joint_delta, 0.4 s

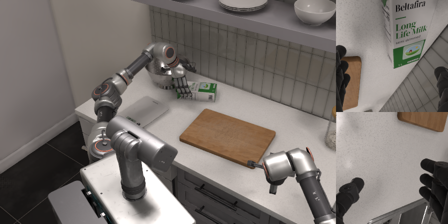R joints 76 34 -58 110 -114 84 -149, 568 -58 127, 49 37 -79, 63 47 62, 82, tips 0 -51 145, 23 48 147, 0 49 147, -23 49 147. L joints 81 68 -61 58 -93 77 20, 674 610 133, 52 -8 -85, 74 55 39, 126, tips 0 73 145, 23 -72 147, 0 -72 147, -23 -72 147. Torso joints 638. Base. Camera -225 -668 1149, 41 68 -61, 84 -55 -5

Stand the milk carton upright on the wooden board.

R500500500500500500500501t500500500i500500500m500500500r500500500 L508444500380481475497500t500500500i500500500m500500500r500500500 B500500500
